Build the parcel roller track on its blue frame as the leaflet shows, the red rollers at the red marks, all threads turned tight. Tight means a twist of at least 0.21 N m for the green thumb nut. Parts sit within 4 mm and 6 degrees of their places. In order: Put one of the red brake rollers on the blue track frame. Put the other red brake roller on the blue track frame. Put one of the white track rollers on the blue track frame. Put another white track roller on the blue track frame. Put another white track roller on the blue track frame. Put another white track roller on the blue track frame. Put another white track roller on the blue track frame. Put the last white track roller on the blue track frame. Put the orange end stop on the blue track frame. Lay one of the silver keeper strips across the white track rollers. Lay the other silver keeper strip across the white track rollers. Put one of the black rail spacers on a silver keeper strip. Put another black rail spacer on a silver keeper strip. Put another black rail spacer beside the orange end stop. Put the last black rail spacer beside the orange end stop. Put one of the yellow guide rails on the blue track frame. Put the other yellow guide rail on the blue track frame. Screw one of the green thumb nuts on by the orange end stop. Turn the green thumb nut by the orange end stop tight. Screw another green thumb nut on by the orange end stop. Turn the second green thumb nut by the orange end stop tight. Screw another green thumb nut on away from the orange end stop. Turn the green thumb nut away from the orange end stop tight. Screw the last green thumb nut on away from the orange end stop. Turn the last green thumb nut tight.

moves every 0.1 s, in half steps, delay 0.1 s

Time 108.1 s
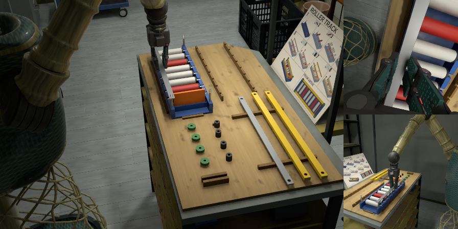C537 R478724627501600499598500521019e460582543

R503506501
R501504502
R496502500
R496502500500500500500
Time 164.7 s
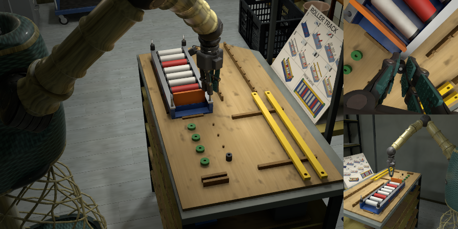C537 R524724580501600499579500562014e483594493

R498510501
R500510500
R500510500
R498510501
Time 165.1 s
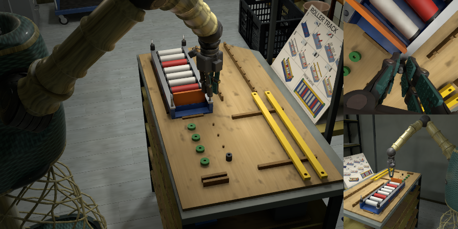C537 R524726580501600499579500562014e484594494

R498510501
R500508500
R500508500
R500510500
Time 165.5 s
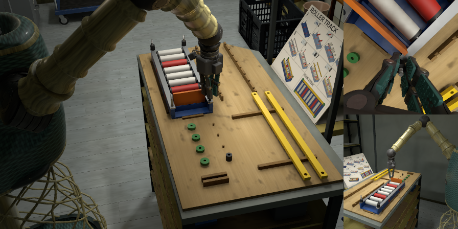C537 R523728580501600499579500562014e484595495

R498510501
R498510501
R500508500
hold
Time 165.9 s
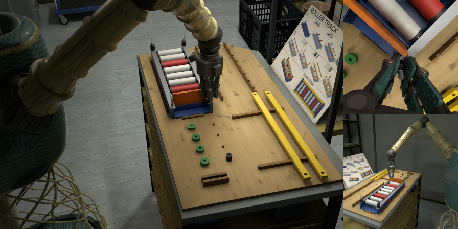C537 R523730580501600499579500562014e485596496

hold
R500500500
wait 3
R498500501500500500510
hold
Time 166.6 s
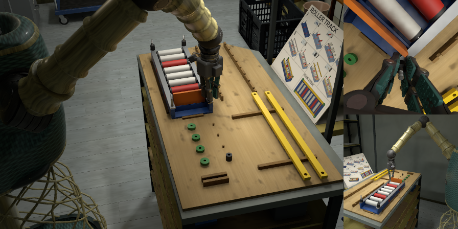C537 R523730580501600499579500562014e485596496

hold
hold
R500496500
R500490500
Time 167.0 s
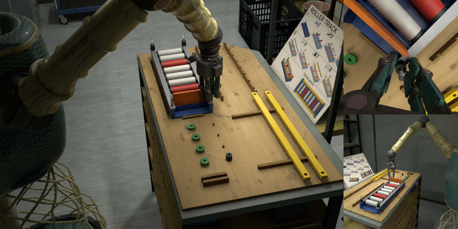C537 R523730580501600499579500562024e485596496

R500478500
R500460500
R500446500
R499446498500502500500
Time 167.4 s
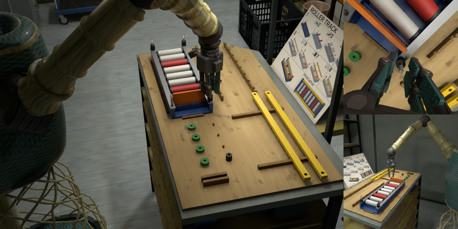C537 R524722580501600499579500562024e482593493

R502454489500504500507
R506470470500506500500
R508486448500510500500
R512502425500514500500e490502440
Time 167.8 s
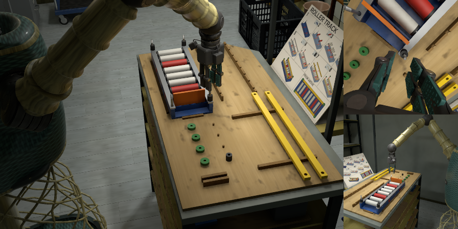C537 R524716575501600499581500559031e479590488

R515514411500518500500
R518522403500518500500
R518528401498518501500
R516530404498520501500
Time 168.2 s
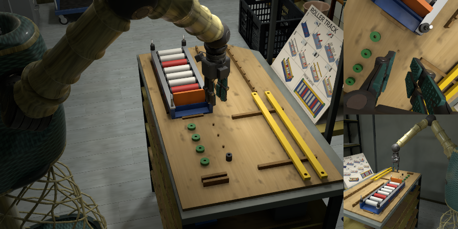C537 R528720553500600499588500547031e475591471

R516534404498520501500e490512442
R516536404500518500500
R516538404500518500500
R515538406497518499500
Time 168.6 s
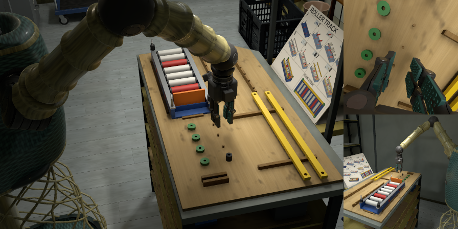C537 R532728532500600500594500533031e473595458

R514536413497518499500e493516460
R512532427498514501500
R510528443498510501500
R507522463497508499500
